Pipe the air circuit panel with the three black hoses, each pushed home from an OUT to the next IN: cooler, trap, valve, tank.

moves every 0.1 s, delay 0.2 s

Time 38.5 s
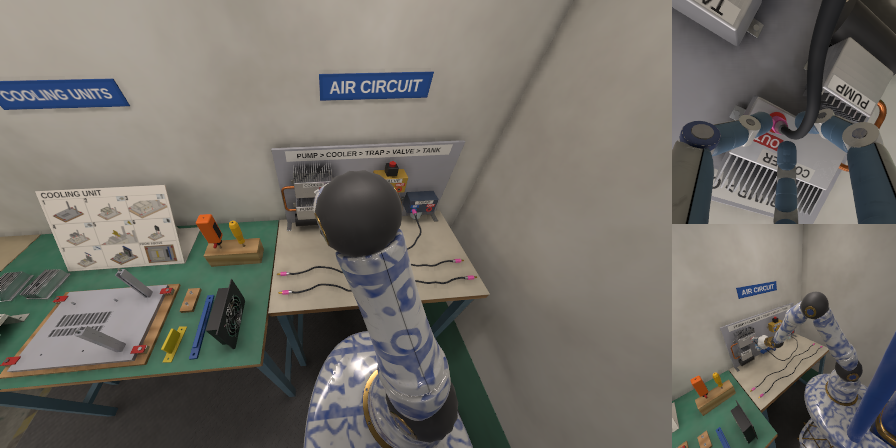C546 R492632403486544589401500485027t500478646i519511647m482513646e511544294

R476472483496483495500
R471472487496483495500
R471473488496484495500
R478481491497488496500
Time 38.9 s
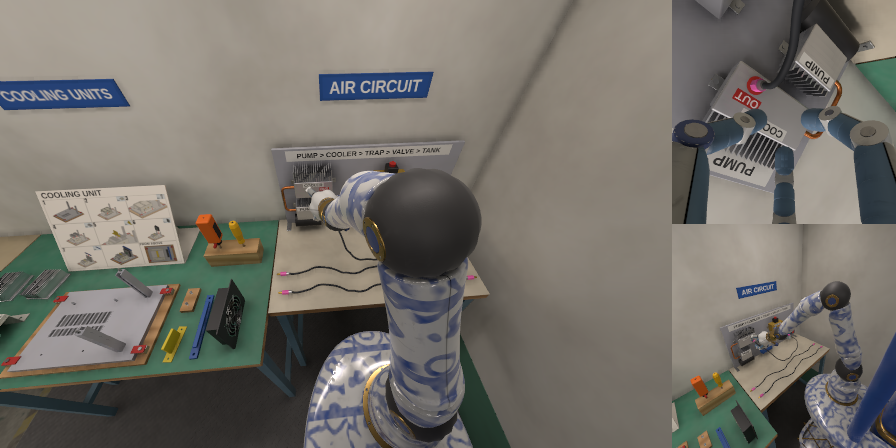C546 R486622393472552581407505464035t500475646i522513647m478513646e523537284

R485489494499491497500
R488494496499493498500
R489496496498493498500
R489496495498493498500
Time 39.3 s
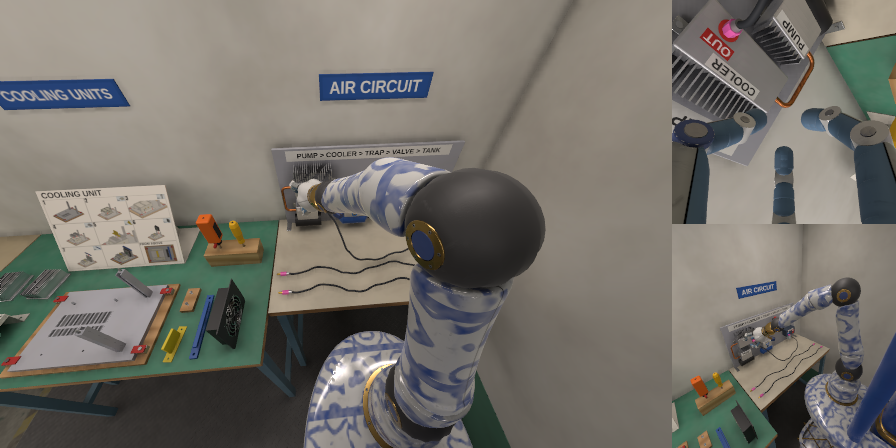C546 R476613389461557572416510447035t500475646i522513647m478513646e531536281

R486498493498490496500e528504517
R481501489497486494500e534509525
R482506488496484494500e534512529
R483512486496484494500e528515531
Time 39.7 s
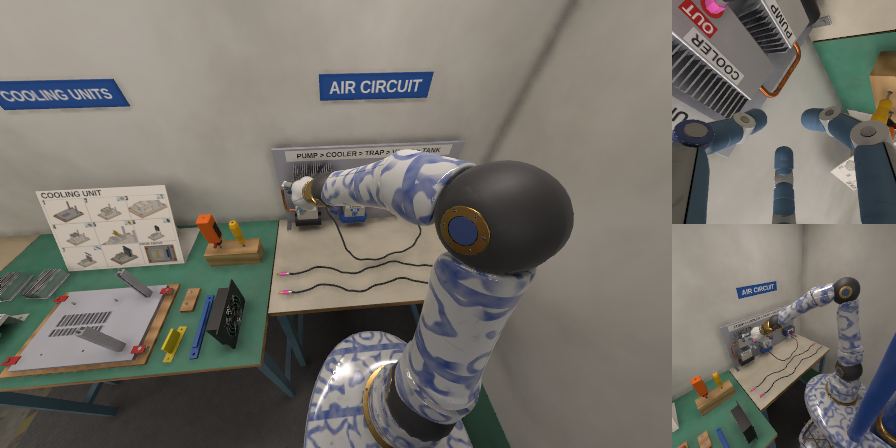C546 R471612386457561566423513438035t500475646i522513647m478513646e540537286

R485520485496484493500
R487527485496484492500
R489533485496484492500
R491537484495485492500
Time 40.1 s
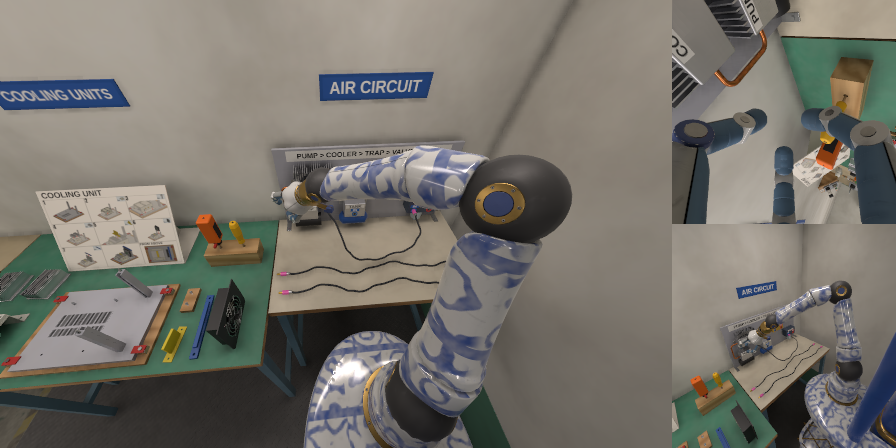C546 R463619379450571550443516419035t500475646i522513647m478513646e553544302

R493539484495485492500
R494540484496485491500
R493540484495486490500
R492540484495486490500
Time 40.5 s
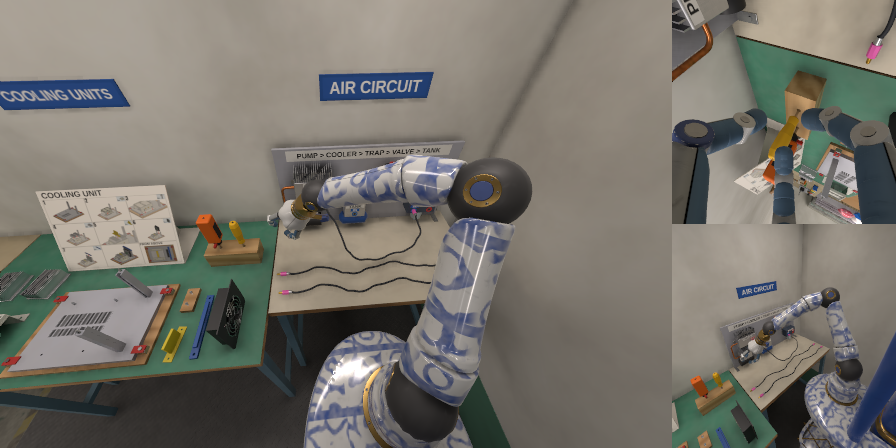C546 R460634373450579535463517409035t500475646i522513647m478513646e556551312

R493540484495486490500
R494539485495487490500
R494535486496488491500
R494529489497490492500
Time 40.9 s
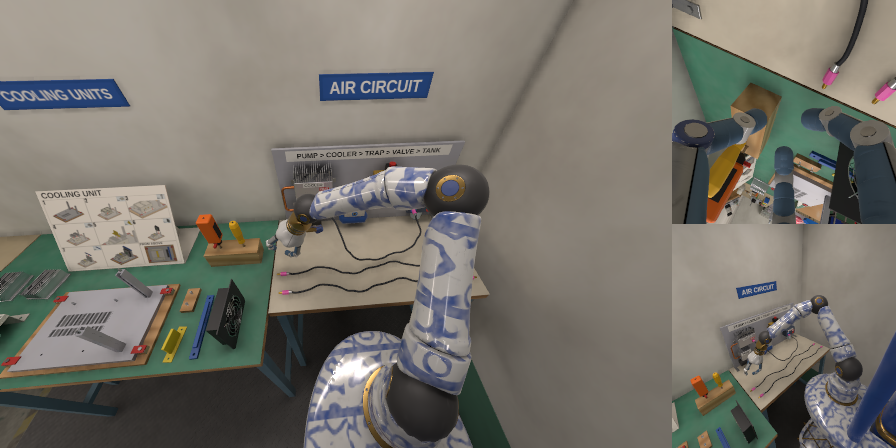C546 R457652365456588519486514402035t500475646i522513647m478513646e552561324

R496521492497493494500
R497513494498496496500
R499507497
hold
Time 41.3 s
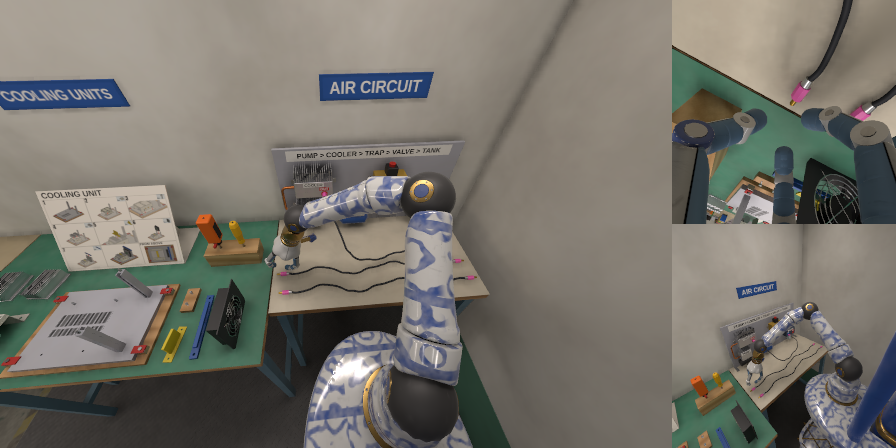C546 R455665360465593508502509400035t500475646i522513647m478513646e546570332

R500499500500500500500
hold
R500500500
R501508499500498500500
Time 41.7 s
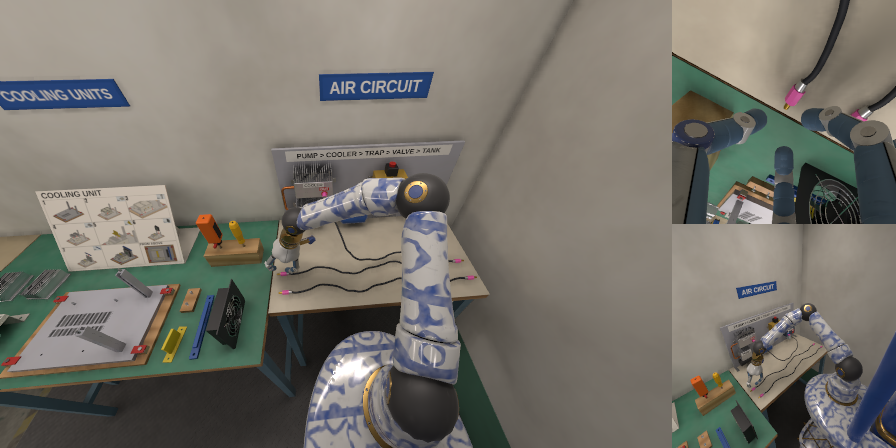C546 R455667359467594507504508400035t500475646i522513647m478513646e545571333

R502518498500497499500
R503525498500497499500
R502527498t500501500i499499500m501500500
R501522499500499500500t500505500i496497500m504498500
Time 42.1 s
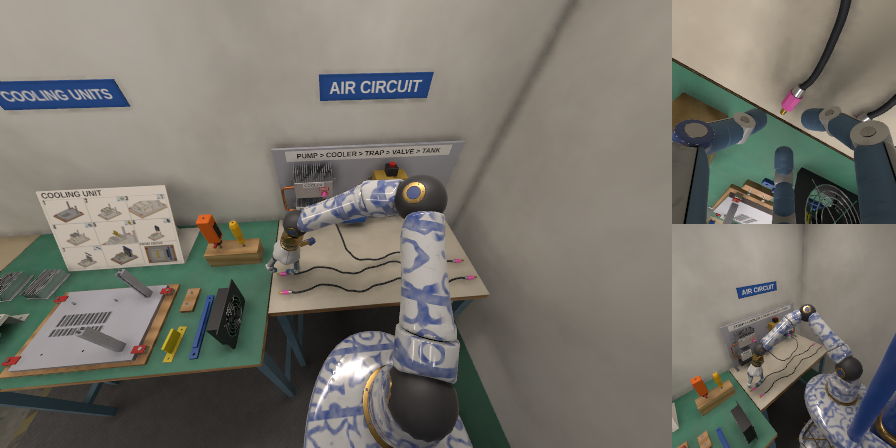C546 R455673359467594506507508401035t500475646i522513647m478513646e544574335

R501514500
R500507500t500505500i496498500
R500505500t500505500i498499501m504498500
R500504501t500505500i499499502m504498500
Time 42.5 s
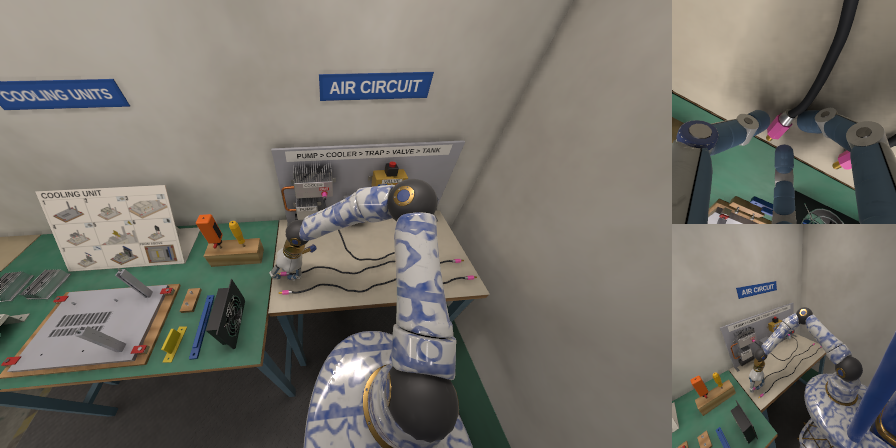C546 R456680358467594505509508401027t500478646i517510645m480511646e542576336

R500504501t500499500i500500502m504498500
Ri505502502m504498500
R499504500t500499499m504497500
R499504500i507503503m504497500
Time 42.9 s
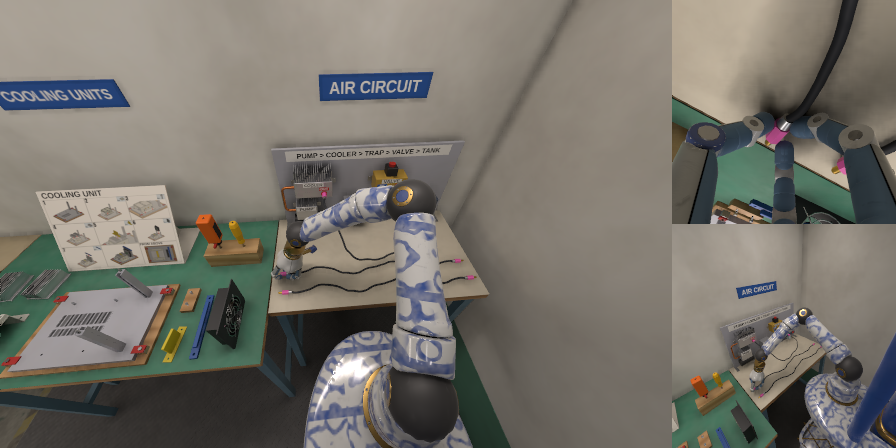C546 R456681359467594505509509401017t500480647i510507644m485509646e541577337

Rt500503499i503501503m502498499
R499499500t500511495i494496498m511493493
R499493500t500519491i485491492m519488486
R500484501t500519490i483489488m519488486
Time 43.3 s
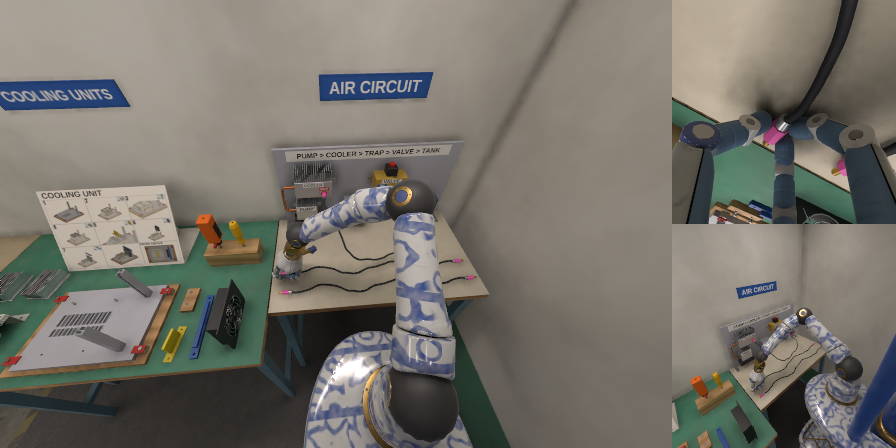C546 R456682359467594505509509401016t500479647i511507643m487508647e541577337

R501478501t500514494i490491493m507492495e509493495
R500484500m504491496e507496497
R500494500t500514493i490490492m505490495
Rt500517492i488488491m507489494
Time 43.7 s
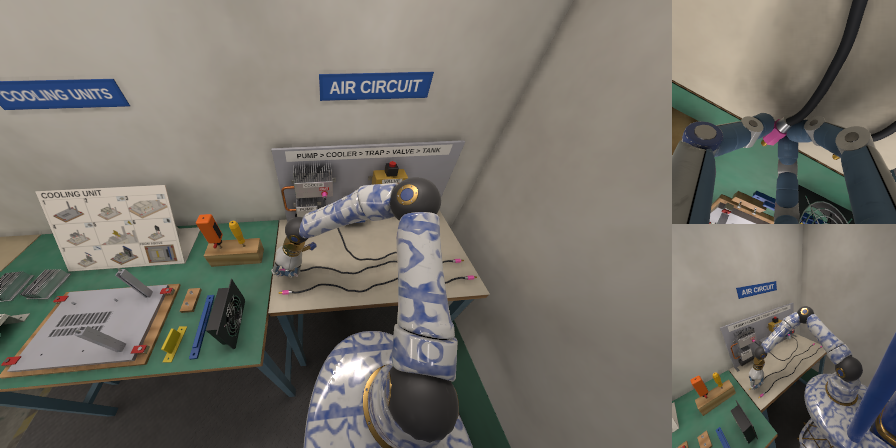C546 R456676358467594505509509401009t500482646i508507643m495507643e544574335

Rt500519491i486487489m509488492
Rt500520490i485486488m510487491
hold
Rm510486491
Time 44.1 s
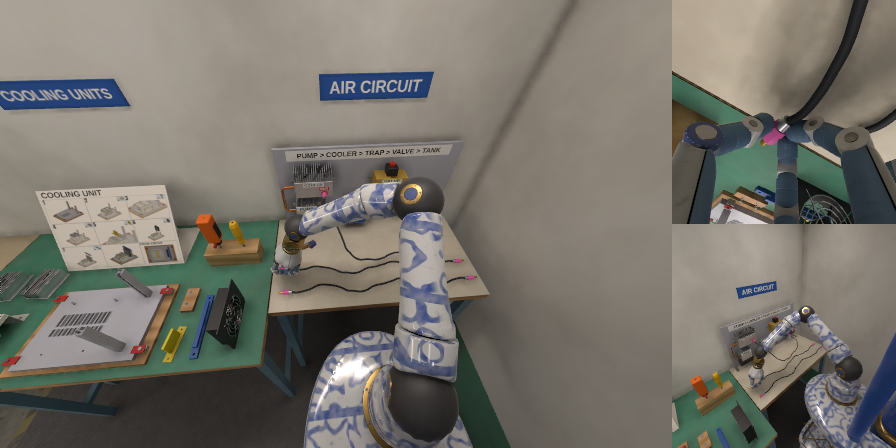C546 R456674358467594505509508401008t500482646i507507643m494507643e544574335

R501495501500501500500t501526485i480482481m517482485
R503483503500506501500t501529481i476480476m521480480
R508470507500511501500t501530480i476480475
R515462514500514501500t501530480
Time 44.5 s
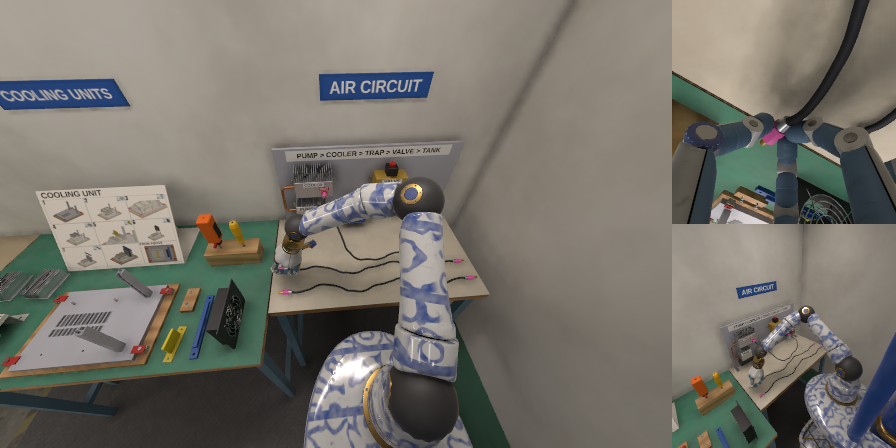C546 R456672359467594506507508401007t500482646i506506642m494507643e545572333

R519458520500516501500t501527483i480481479m517481483
R522457522500517501500t501529481i477479475m520480480
R522458522500517501500t501529481
R522458522500517502500t501529481m519480481
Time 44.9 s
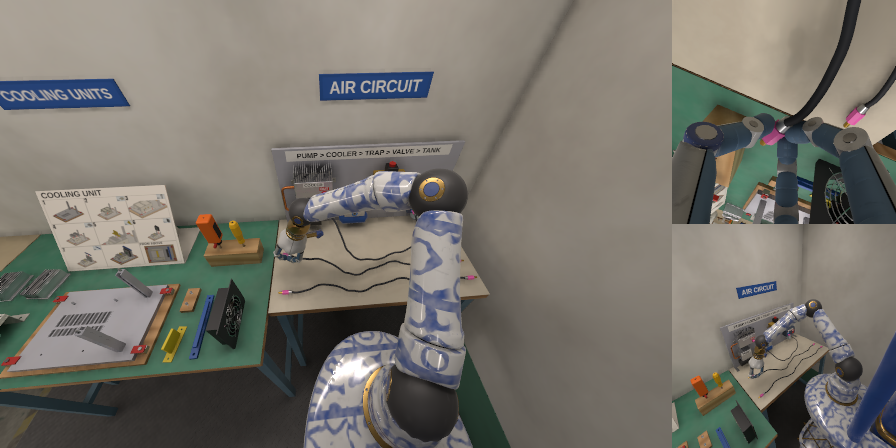C546 R463655366467594513484509402007t500482646i506506642m495507643e551562324

R524460522499517502500t501529481
R527463522499517501500e511488484
R530466522500518501500t501529481m518480482e510489484
R534472520500518501500
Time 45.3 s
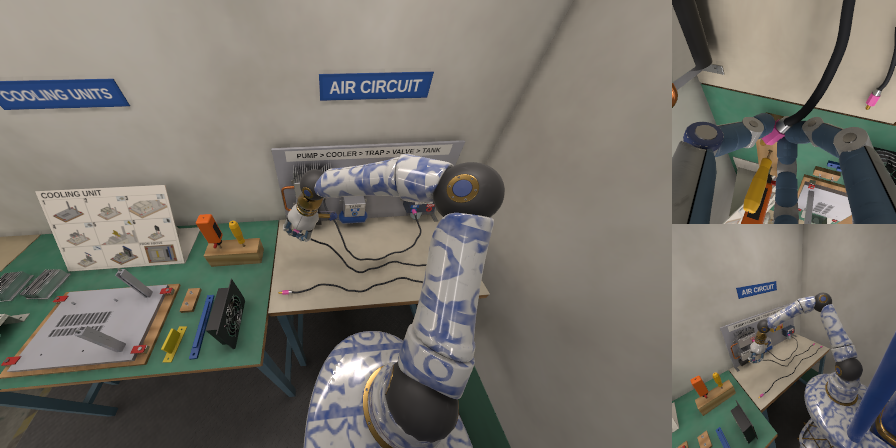C546 R472639374469593520462507408007t500482646i506506642m495507643e555556318

R538478518500518501500
R541485517500518501500t501529481m517480483
R545492515500518501500
R548498513500518501500t501526484i481480479m512482488
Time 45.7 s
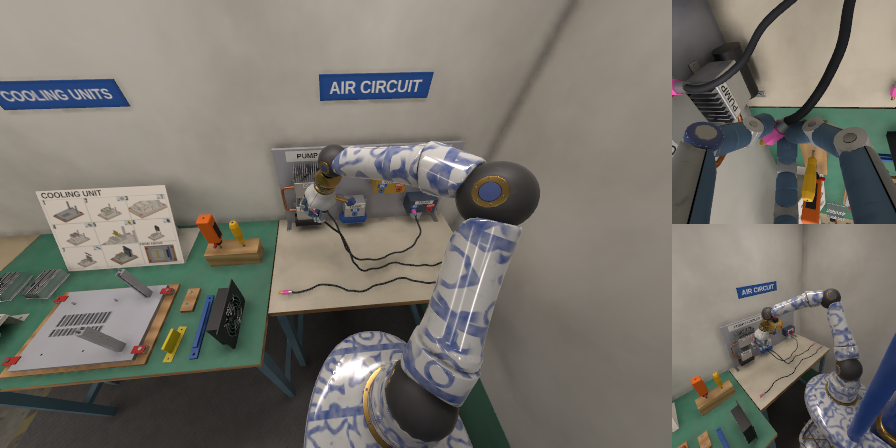C546 R486627384473592528438506421007t500482646i506506642m495507643e560551310

R550502511500518501500t501521488i486482485m505485493
R550507510499517501500t501523487
R551509509499516501500t501526485m505485494
R551509509500516501500
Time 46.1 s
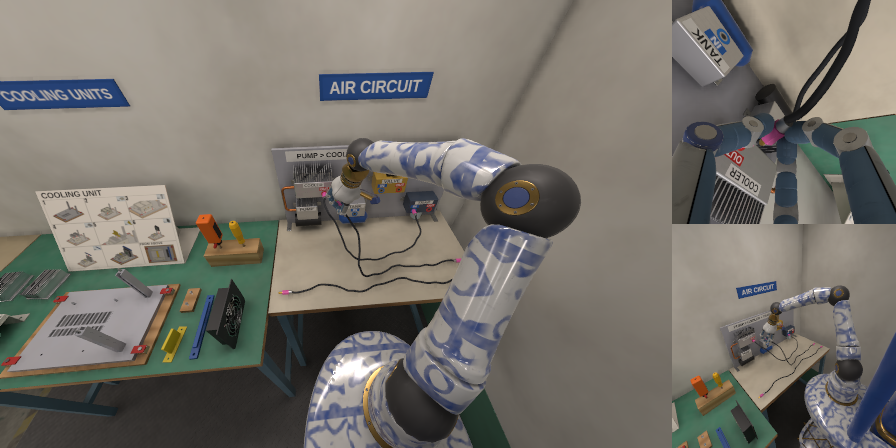C546 R510626391481592534417504444007t500482646i506506642m494506643e566548302

R550509510500516501500t501526484i487482485
R549510512500516501500t501526484
R545509515500515501500t501526484m505485493e511507503
R534506518500512500500t501528483i486481484m507484493
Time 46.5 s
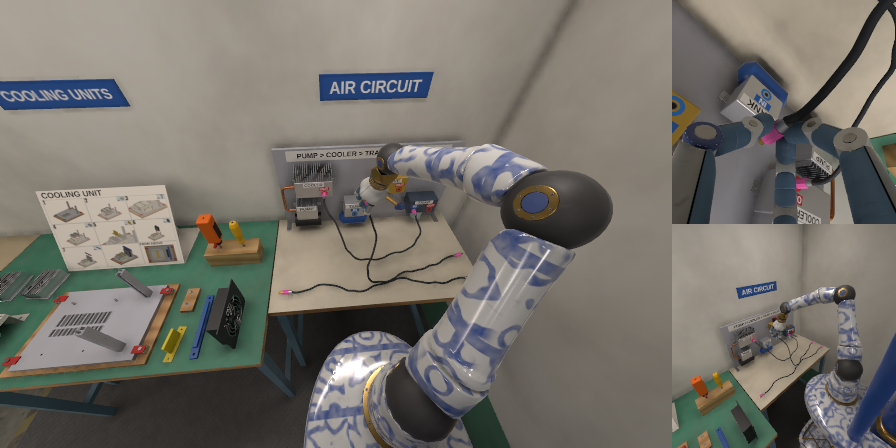C546 R530629395486592537407501463007t500482646i505506642m493506644e569548299

R521504519500508500500t501528482i486481483m507484492
R508502517t501529482i485480482m508484491
R502501511t501526484i488481485m504486494
R499500505t501525485
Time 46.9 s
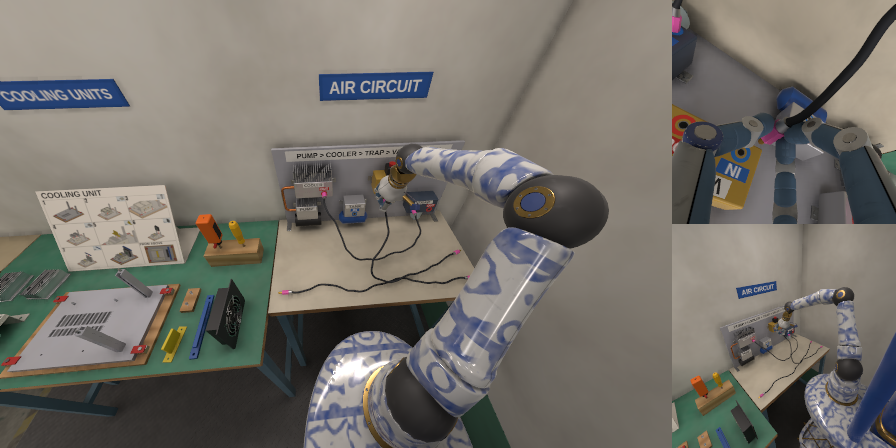C546 R545632402492592539402500480007t500482646i505506642m493506644e573552303

Rt501526485
R500499500t500522489i484488488m520487484
hold
hold
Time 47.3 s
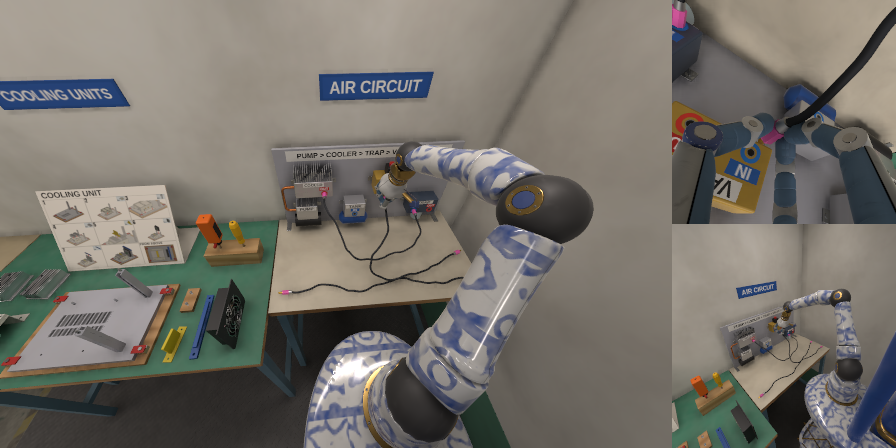C546 R546633405492592539402500481007t500482646i505506642m493506644e573553305

hold
hold
hold
hold
hold
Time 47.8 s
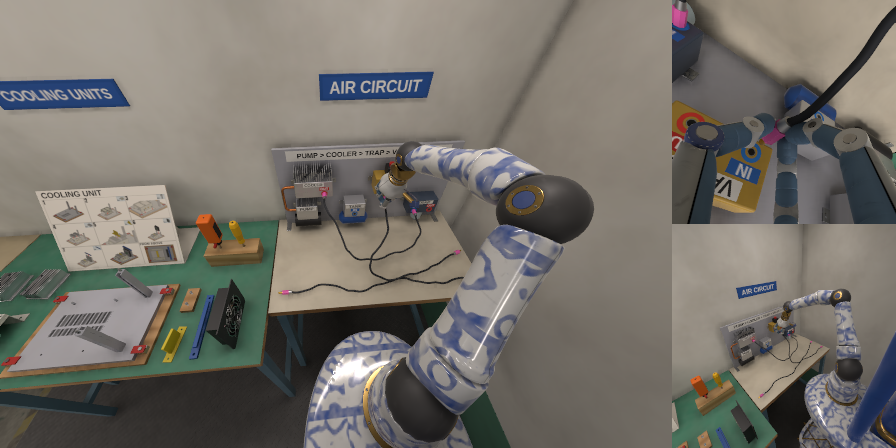C546 R546632405492592539402500481007t500482646i505507642m494507644e573553305

R500500504499498500500
R499499507499496500500
R499499509499496500500
R500499509500496500500
R500499509
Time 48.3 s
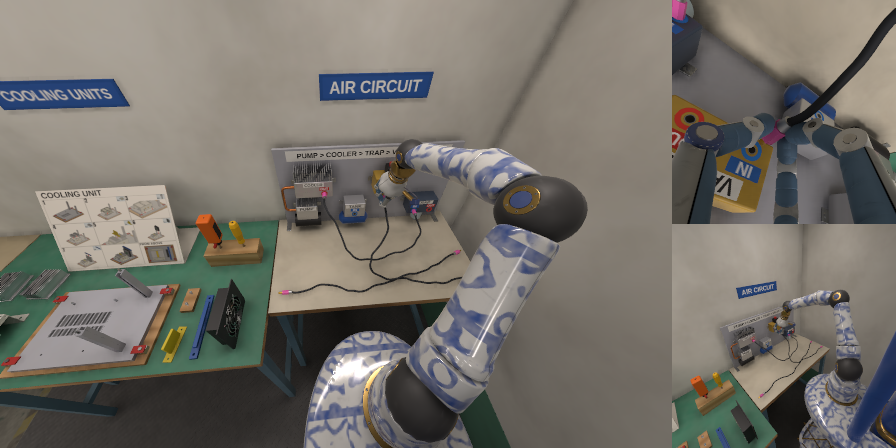C546 R545632407491592538403500477007t500482646i505507642m494507644e573555307

R499499509500499501500
R500500509499500506500
R501500509499500512500
R502499508500500514500
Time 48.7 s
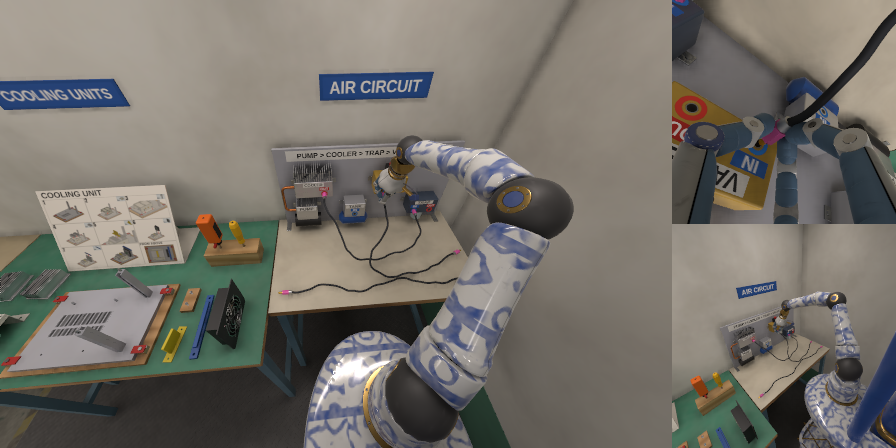C546 R545632411488592537403498474007t500482646i505507642m494507644e574558311

R501498506501500512500
R500499507502501507500t500524486i481485483m521484481
R499500508503501503500t500527484i477483479m524482477
Rt500529481i475482476m527481473
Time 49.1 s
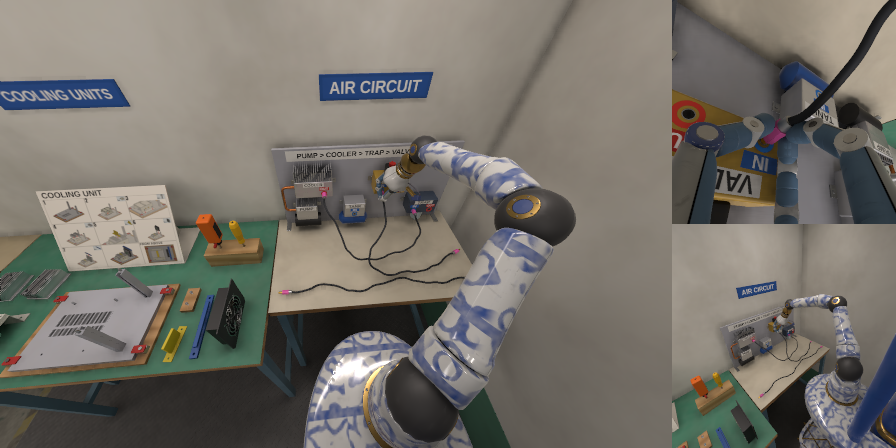C546 R545632414472589537405481474008t500483646i506507643m495507643e581564313

R499499505
hold
Rt500528483m526480474
hold
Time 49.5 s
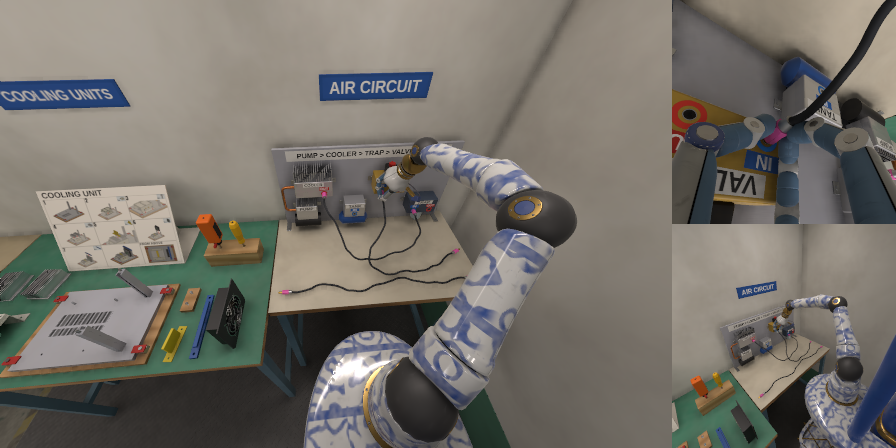C546 R545632415471588538405480475007t500484645i506508643m496508643e582565313

hold
R499500502509501500500t500522488i479485483m520484482
R499501499517503501500t500508497i492494496m508494495
R499501498519504502500t500499500i500500501m499500500
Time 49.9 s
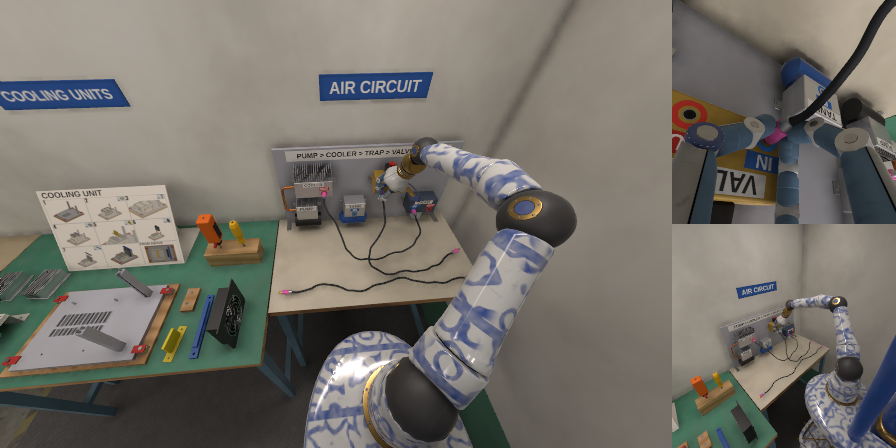C546 R545632415471587540405480475007t500484645i506508643m496508643e582565313

R498502498519503502500t500499500i501500500m499501500
R498503497519503501500t500499499i502501500m499501499
R499503497518504501500t500499499i502501499m499501499
R498503497518504502500t500495500i508503501m494503501
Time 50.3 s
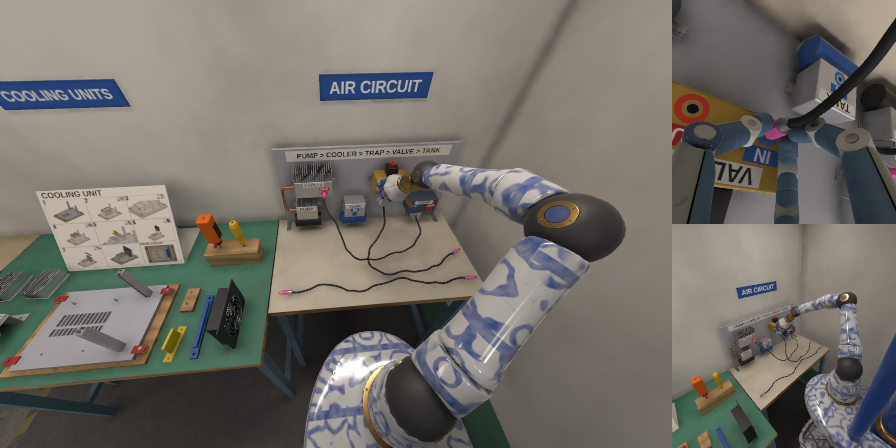C546 R545632414473572564404485475012t500481646i507509643m493508644e584559302

R498503496518503502500t500492500i513504502m489504502
R499502496518503502500t500492501i512503503m488504502
R499501497519504502500t500497501m491502502
R500501499519504502500t500501500m494501501
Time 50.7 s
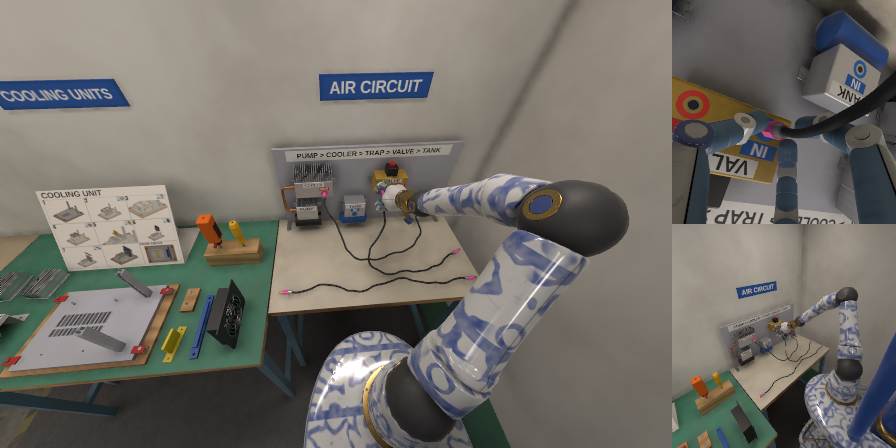C546 R545633413475551582403489477026t500474646i516512644m486511645e575551299

R500502499517504501500t500503500
R500501499511503501500t500502500i501500501
hold
hold
